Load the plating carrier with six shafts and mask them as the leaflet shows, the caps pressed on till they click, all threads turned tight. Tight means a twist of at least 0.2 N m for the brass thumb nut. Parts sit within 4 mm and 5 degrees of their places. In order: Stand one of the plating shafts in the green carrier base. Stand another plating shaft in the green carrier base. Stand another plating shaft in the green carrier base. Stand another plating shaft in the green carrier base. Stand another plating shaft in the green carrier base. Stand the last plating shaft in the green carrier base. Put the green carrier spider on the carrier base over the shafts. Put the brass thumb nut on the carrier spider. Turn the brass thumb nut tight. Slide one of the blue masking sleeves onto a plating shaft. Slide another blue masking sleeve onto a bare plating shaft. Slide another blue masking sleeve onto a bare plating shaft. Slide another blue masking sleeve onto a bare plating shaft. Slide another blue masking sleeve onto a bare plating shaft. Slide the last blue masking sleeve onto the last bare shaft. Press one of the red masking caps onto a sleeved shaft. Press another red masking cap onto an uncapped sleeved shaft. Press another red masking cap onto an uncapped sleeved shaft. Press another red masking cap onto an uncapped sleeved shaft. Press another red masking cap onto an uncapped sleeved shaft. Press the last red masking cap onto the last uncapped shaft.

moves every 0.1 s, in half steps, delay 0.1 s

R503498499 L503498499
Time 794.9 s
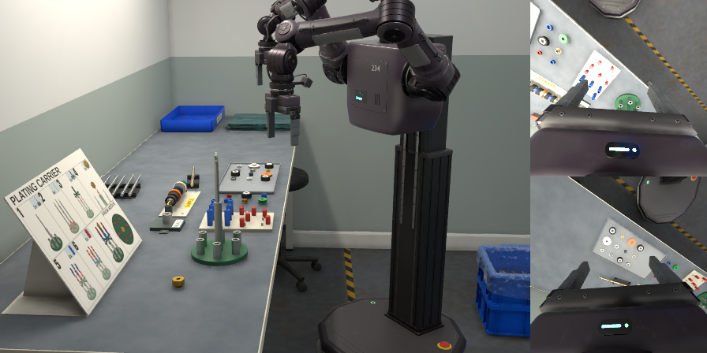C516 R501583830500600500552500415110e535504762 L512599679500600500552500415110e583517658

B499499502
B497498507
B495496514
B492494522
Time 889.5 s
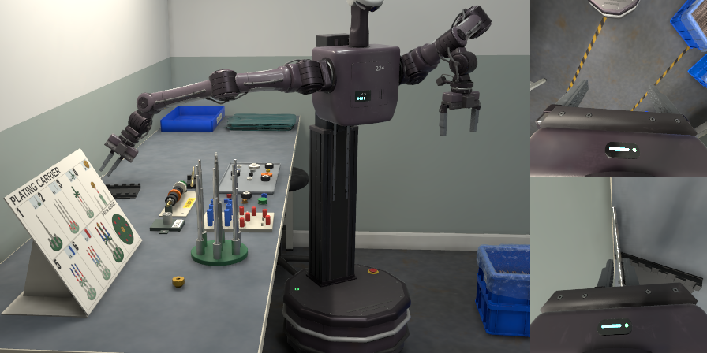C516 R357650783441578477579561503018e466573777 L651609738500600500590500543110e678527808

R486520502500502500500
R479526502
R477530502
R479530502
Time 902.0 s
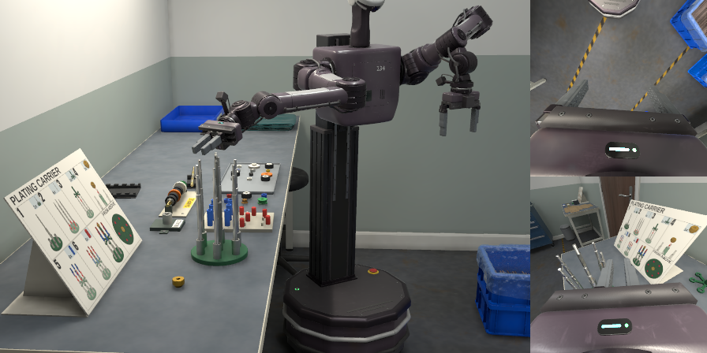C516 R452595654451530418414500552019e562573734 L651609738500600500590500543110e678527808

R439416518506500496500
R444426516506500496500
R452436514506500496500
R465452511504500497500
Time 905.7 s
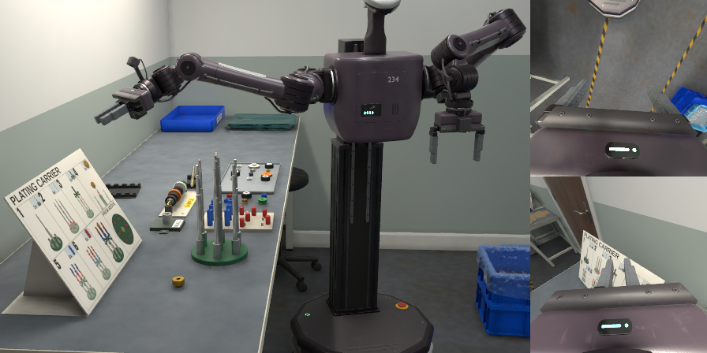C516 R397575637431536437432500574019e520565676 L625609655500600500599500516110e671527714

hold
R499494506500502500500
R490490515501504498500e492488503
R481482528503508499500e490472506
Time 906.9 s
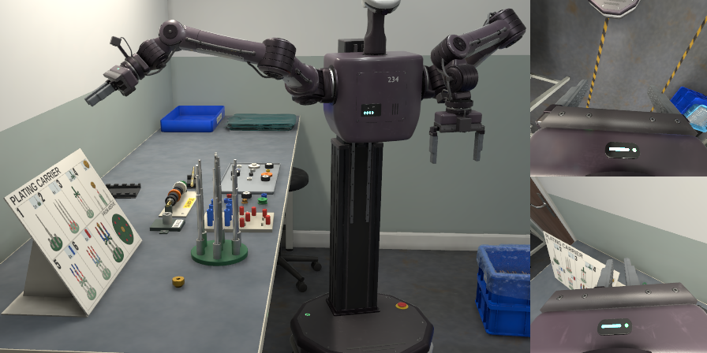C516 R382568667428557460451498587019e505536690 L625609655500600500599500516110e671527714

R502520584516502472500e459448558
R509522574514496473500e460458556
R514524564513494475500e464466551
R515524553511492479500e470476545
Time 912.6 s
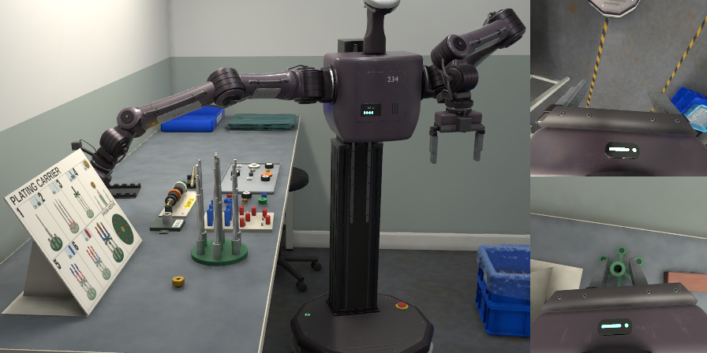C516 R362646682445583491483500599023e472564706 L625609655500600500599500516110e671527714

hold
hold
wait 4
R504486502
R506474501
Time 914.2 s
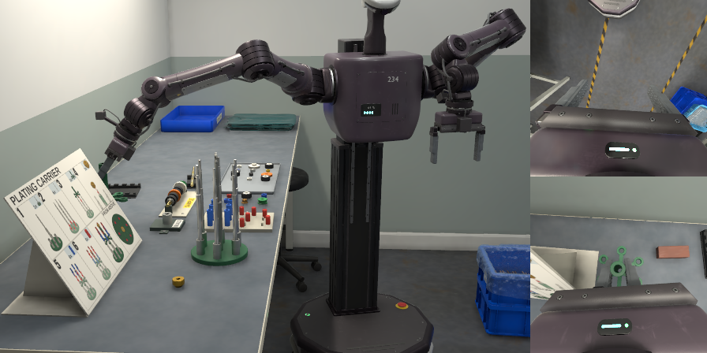C516 R387620678443582496494500600021e502539689 L625609655500600500599500516110e671527714

R594428488501514498500
R594428488501514498500
R595430486501512498500e592460505
R595430486500512500500e591464511
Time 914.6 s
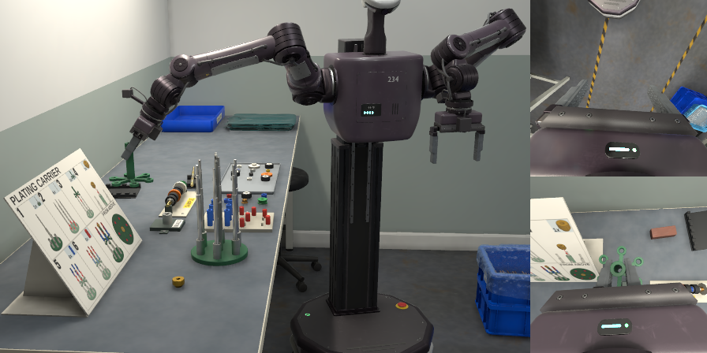C516 R407605675444583502504500600021e523529688 L625609655500600500599500516110e671527714

R595430486500514500500e590470517
R595430486503514499500e586474522
R595430486503512499500
R596430484500512500500
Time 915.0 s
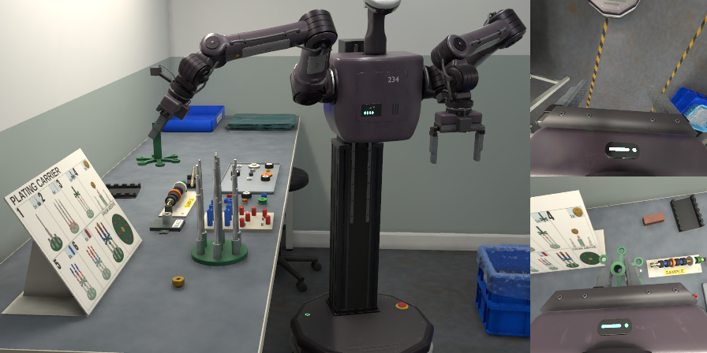C516 R428589671444582508513500599021e543523694 L625609655500600500599500516110e671527714

R595434481500514500500
R592438473501514498500
R584452455501512498500
R578466437501512498500
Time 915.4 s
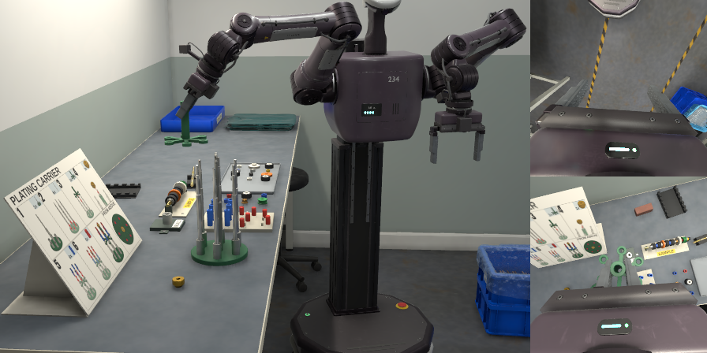C516 R448575666445583513523501597021e556519701 L625609655500600500599500516110e670527714

R573480420502512501500
R567488409500512500500
R564492407500512500500
R560492414498512499500
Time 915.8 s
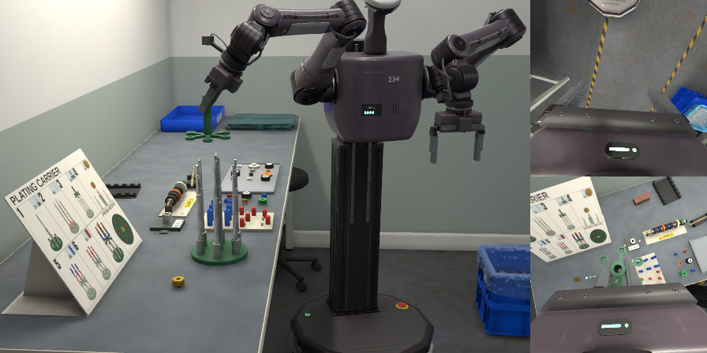C516 R463572647446582519532500595021e553519700 L625609655500600500599500516110e670527714

R551500432498508499500
R536504451498506499500
R523508473500504500500
R510508489
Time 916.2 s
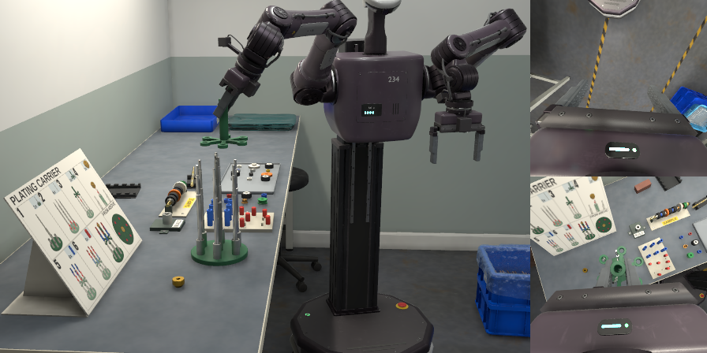C516 R473572633448583522538500592021e548520697 L625609655500600500599500516110e671527714

hold
hold
R503498504
hold
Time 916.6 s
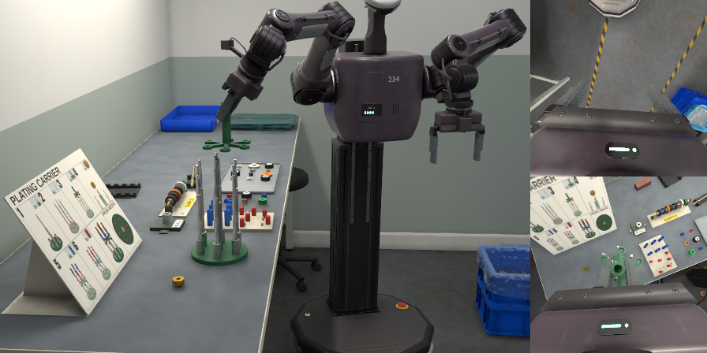C516 R474573632448583522538500592021e548520697 L625609655500600500599500516110e671527714

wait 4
R500498504
hold
R500498504
hold
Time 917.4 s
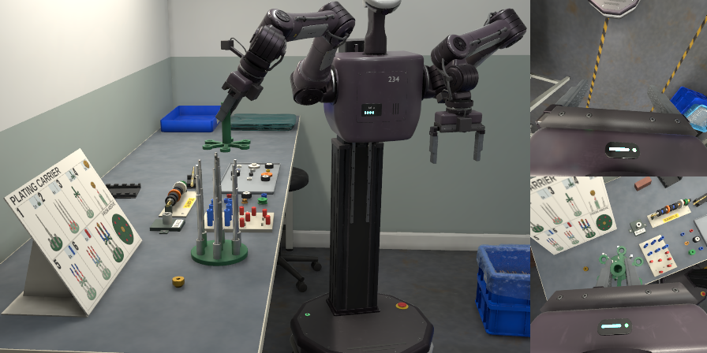C516 R473573632448583522538500592021e548520697 L625609655500600500599500516110e671527714

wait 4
R496498503
R489500503
R482502504
R479504502
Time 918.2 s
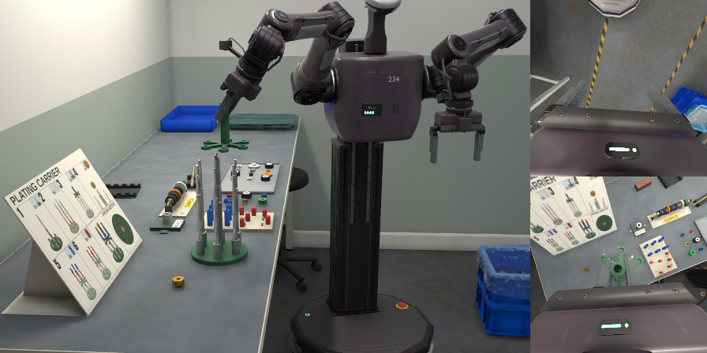C516 R472574632448583522538500592021e546520696 L625609655500600500599500516110e671527714

R479510502
R482514504
R489520503
R496526503
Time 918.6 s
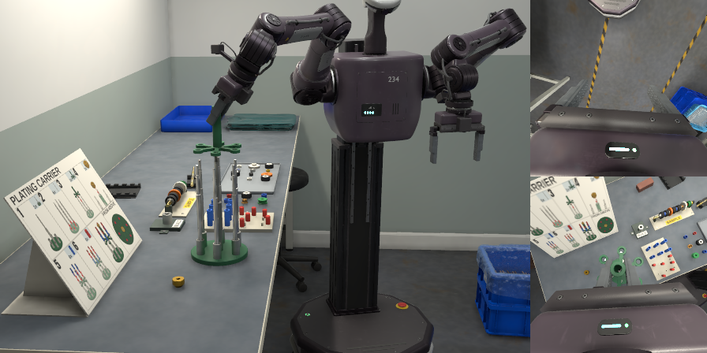C516 R467577632448583522538500592021e545522694 L625609655500600500599500516110e671527714

R501532503
R503536504
R503540504
R503542504
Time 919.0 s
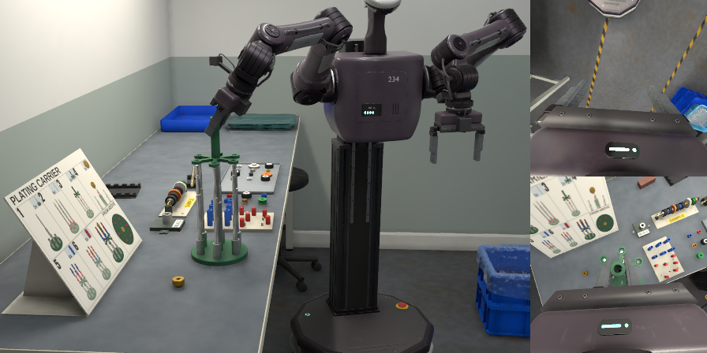C516 R467585632448582522538500592021e546525692 L625609655500600500599500516110e671527714

R503544504
R503544504
R503544504
R503542504
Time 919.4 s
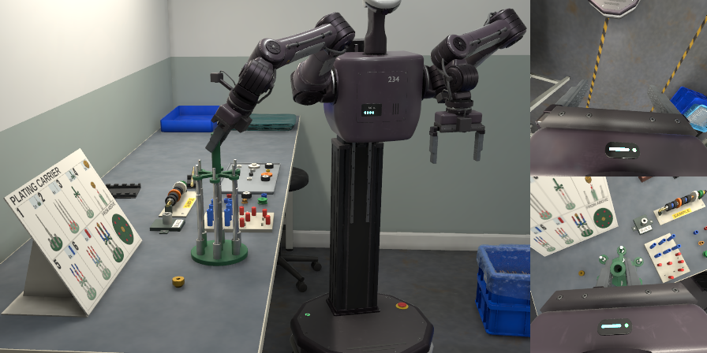C516 R467595632448582522538500592021e547528690 L625609655500600500599500516110e671527714

R503542504
R504544502
R504540502
R503534504
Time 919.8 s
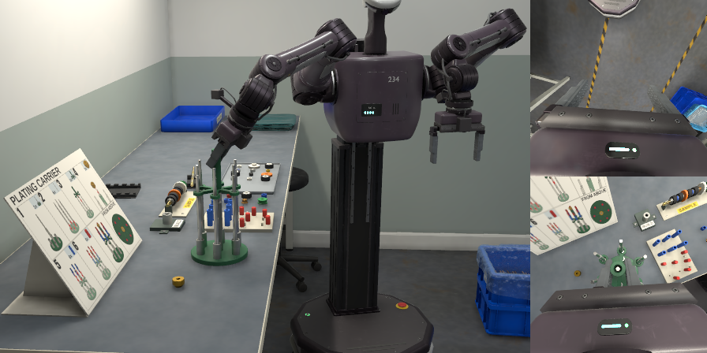C516 R467605632448582522538500592021e548532687 L625609655500600500599500516110e671527714

R503522504
R501512503
R501504503
hold
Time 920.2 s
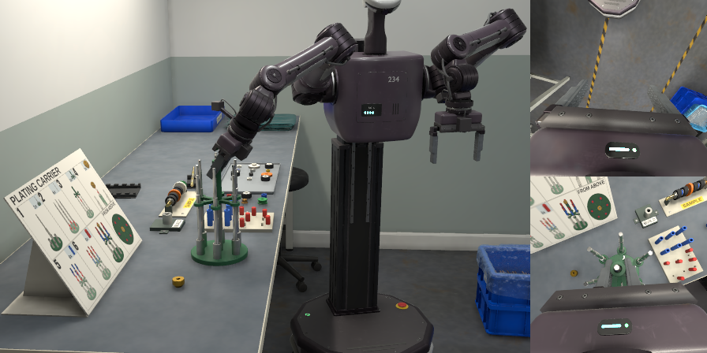C516 R467610632448582522538500592021e548534687 L625609655500600500599500516110e671527714

hold
R503502504500502500512
hold
hold
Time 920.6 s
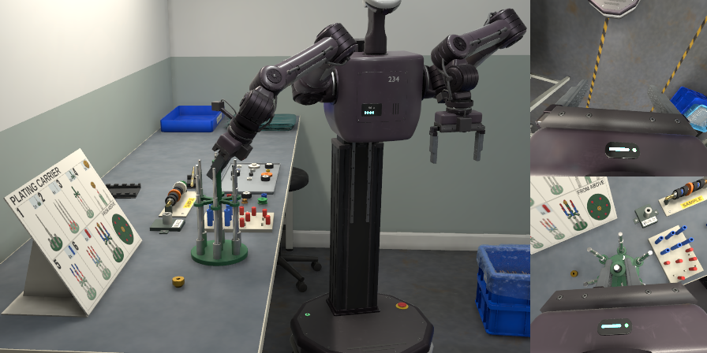C516 R467610632448582522539500592025e547534687 L625609655500600500599500516110e671527714

R501500503
hold
hold
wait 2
R502484501
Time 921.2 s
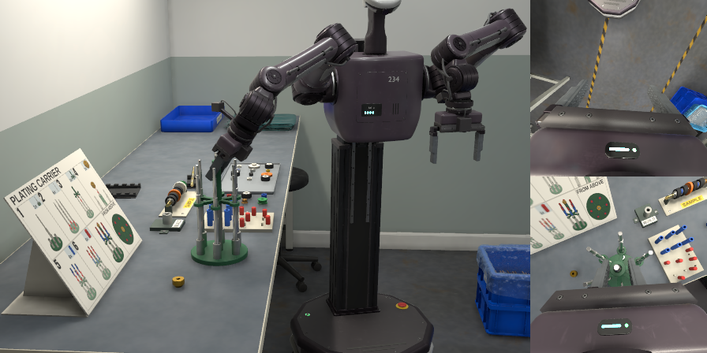C516 R467610632448582522539500592033e547534686 L625609655500600500599500516110e671527714

R502468501
R503446504
R502426505
R501408503
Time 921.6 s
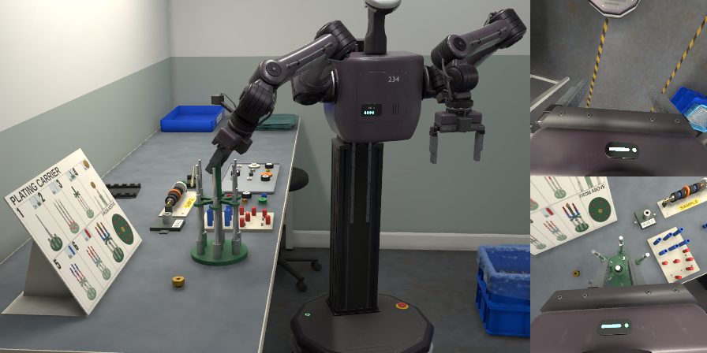C516 R467602632448583522539500592033e547529689 L625609655500600500599500516110e671527714

R502396501
R500390500
R500388500500500500500
R499386497
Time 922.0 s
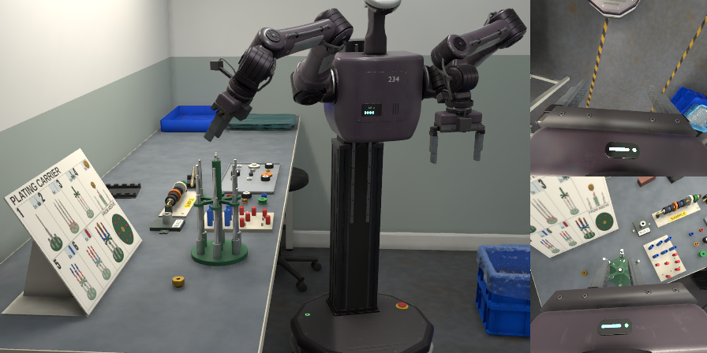C516 R467579632448583522539500592033e544522694 L625609655500600500599500516110e671527714

R498392495
R497418485
R497452476
R495504470
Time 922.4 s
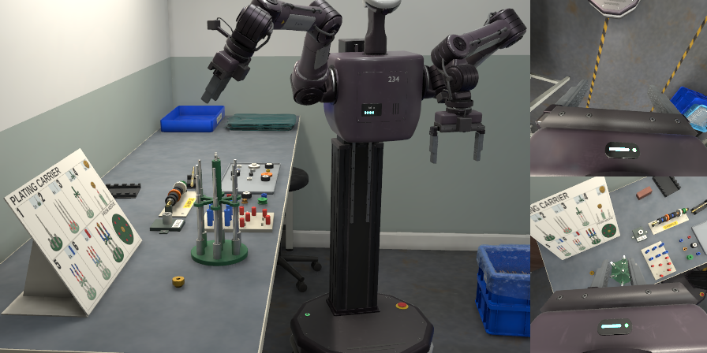C516 R466559629448583522539500592033e535519696 L625609655500600500599500516110e671527714

R495550475
R498578486
R502582496
R503564504
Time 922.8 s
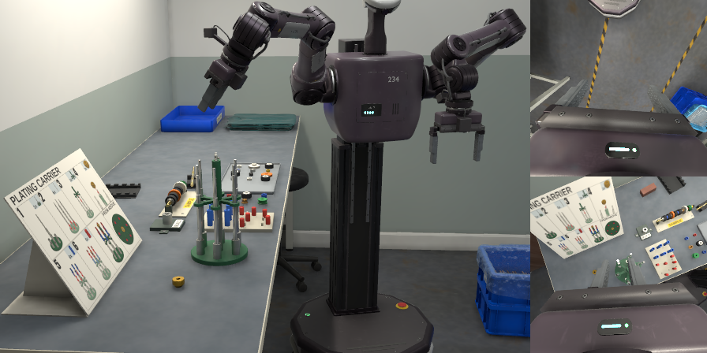C516 R465571624448583522539500592033e536524691 L625609655500600500599500516110e671527714

R504540506
R502518505
hold
hold
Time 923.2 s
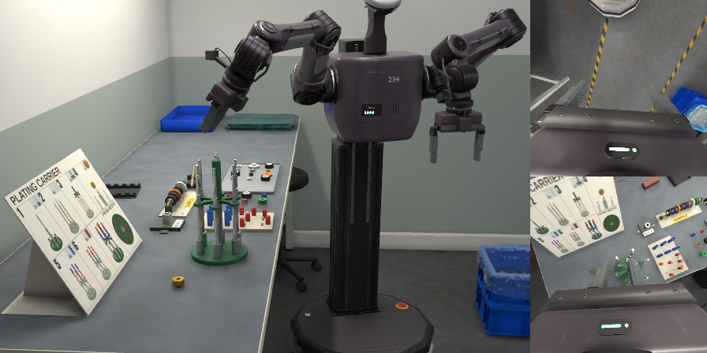C516 R465579624448582522539500592033e537526690 L625609655500600500599500516110e671527714

R503498504
hold
R504488502e492498494 L501490503e496494495
R503474504e490484493 L501476503e496478495
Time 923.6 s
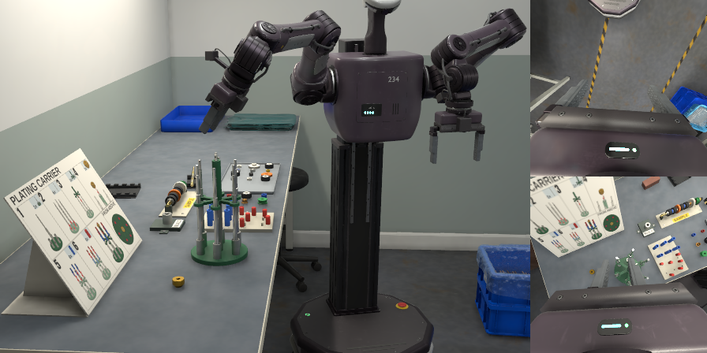C516 R465578624448583522539500592033e537525690 L625608655500600500599500516110e671526714

R500458504e493468496 L501460503e496464495
R502448505e492460498 L503450504e495458497
R504444505e492460498 L503446504e494456499
R503452504e493464496 L503452504e495460497
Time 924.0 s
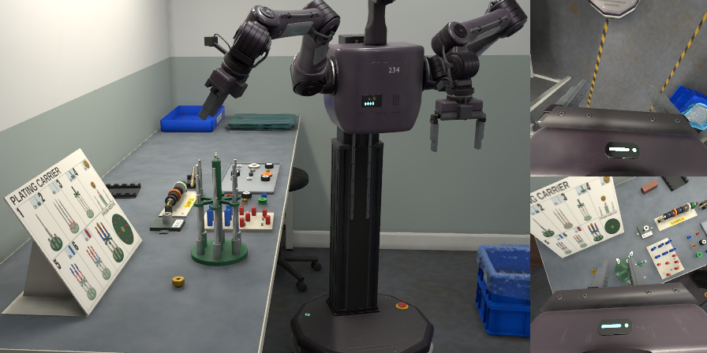C516 R465567624448583522539500592033e537516691 L625598655500600500599500516110e670516714

R501458503e494466495 L501458503e494462495
R502460501e494466495 L501460503e494462495
R504464502e496466494 L501464503e496464494
R503476504e499472493 L503476504e497472492
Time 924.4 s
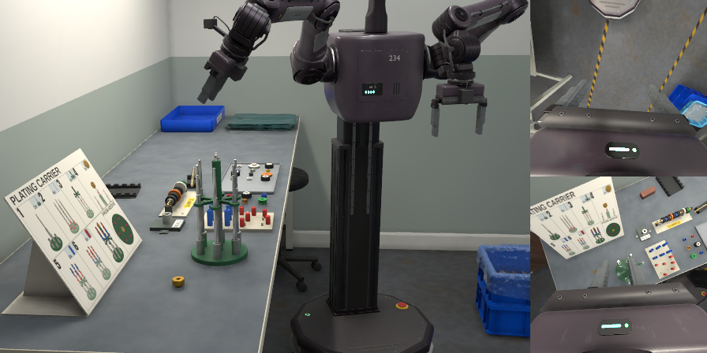C516 R465559624448583522539500592033e537507690 L625589655500600500599500516110e670508714

Re498490495
hold
hold
hold
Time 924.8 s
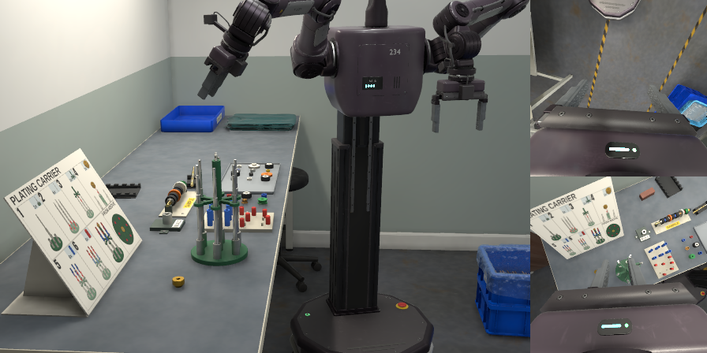C516 R465558624448583522539500592033e537505690 L625588655500600500599500516110e671506714

hold
hold
B502501499
B505502496
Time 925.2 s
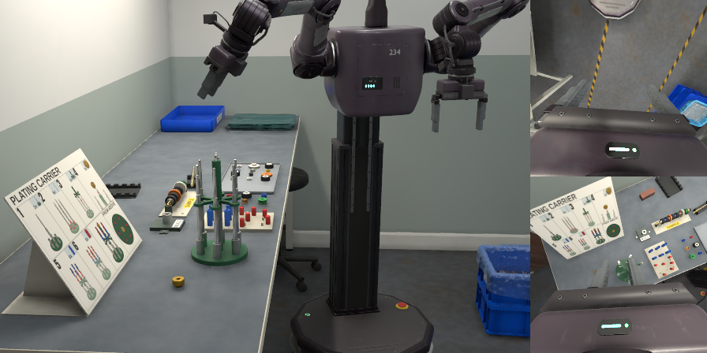C516 R465558624448583522539500592033e537505690 L625588655500600500599500516110e671506714

B508504494
B511505492
B514506491
B517507489
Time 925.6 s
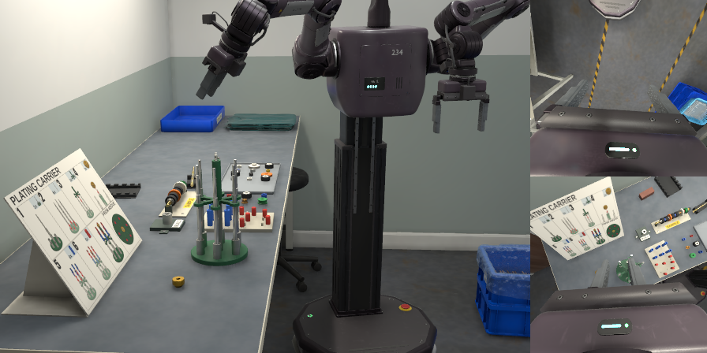C516 R464558622449583523541500591033e538505687 L625588649500600500599500514110e672506707

B519508487
B522509484
B525510483
B527511481
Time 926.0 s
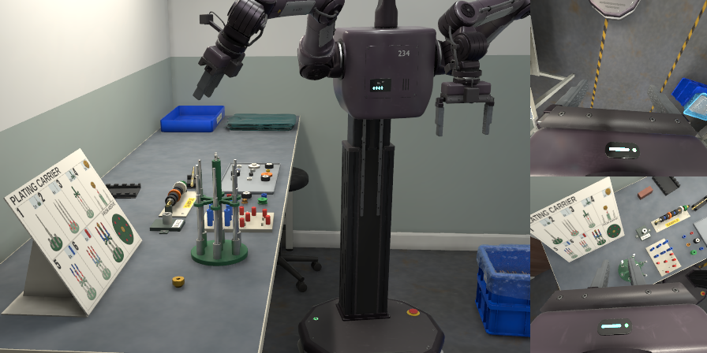C516 R462558619450583526545500589033e539505680 L624588639500600500600500509110e674506694

R504498502 B529512479
B532513478
B534514476
B536515475
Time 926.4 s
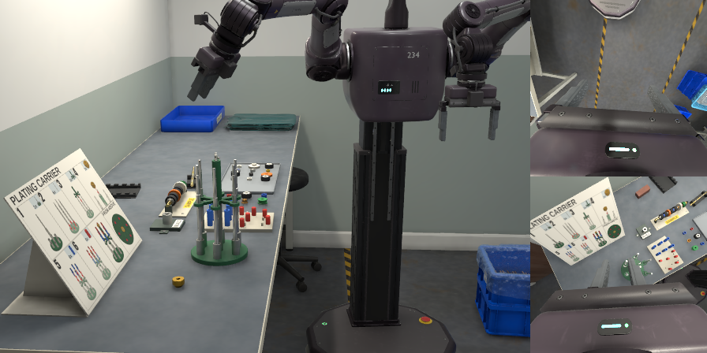C516 R460558615452583529551500586033e540505671 L622588624500600500600500502110e676506676

B539515473
B541516472
B542517471
B543518470
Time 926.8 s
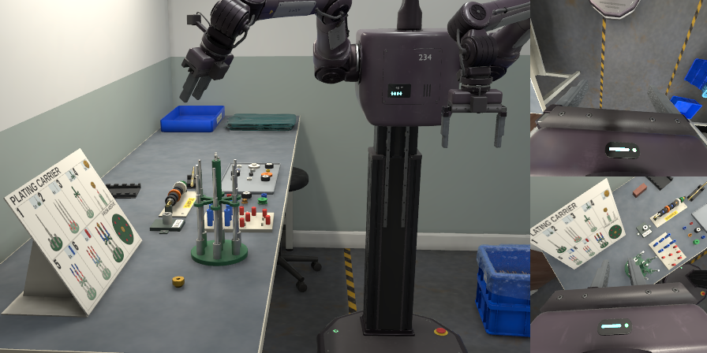C516 R456558610454583533558500581033e541505658 L619588604500600500600500494110e676506652

B545518469
B546518468
B548518467
B549519466
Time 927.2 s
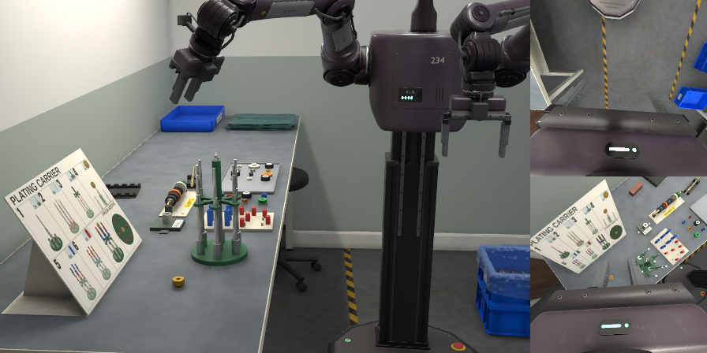C516 R451558605458583537566500575033e541505644 L613588583500600500599500484110e675506624

B550520465
B550520465
B550520465
B551520465
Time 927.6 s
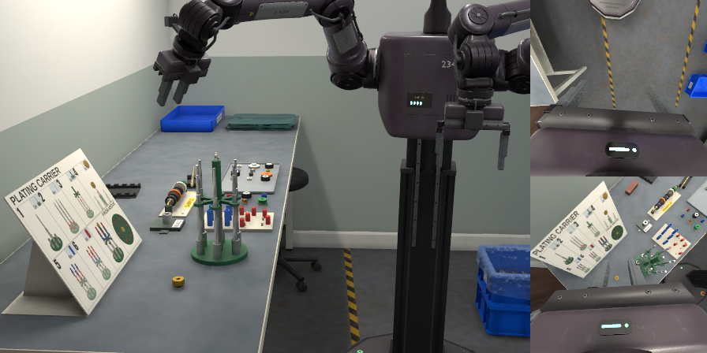C516 R445558599462582542574500567033e538505629 L603588560500600500596500473110e670506595

B551520464
B551520464
B551520465
B551520465
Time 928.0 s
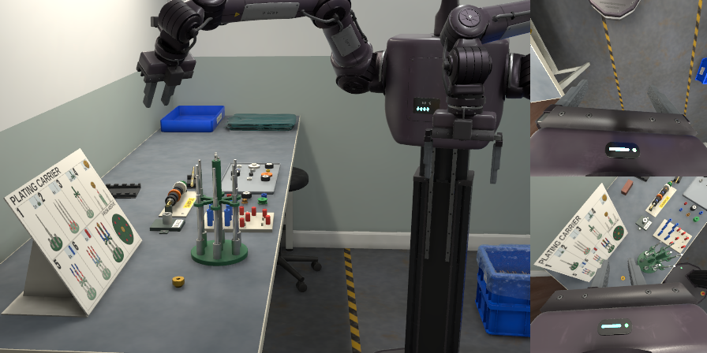C516 R438558594467583546581500559033e535505614 L591588538500600500593500463110e661506565

B550520465
B549520466
B549519467
B548519467
